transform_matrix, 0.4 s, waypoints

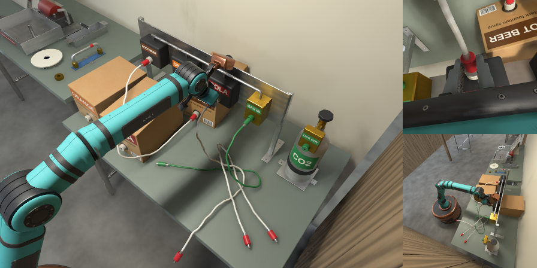R 1020 18 1023, 51 5 -86, -10 100 0, 21. Base. Camera 435 -511 1800, 45 44 -78, 71 -70 1
matrix: -0.856 -0.097 0.508 1.020 -0.086 0.995 0.046 0.018 -0.510 -0.004 -0.860 1.023; gripper: 0.021
base: 0.000 0.000 0.000

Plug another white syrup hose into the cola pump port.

matrix: -0.854 -0.098 0.511 1.033 -0.086 0.995 0.047 0.019 -0.513 -0.004 -0.858 1.023; gripper: 0.000
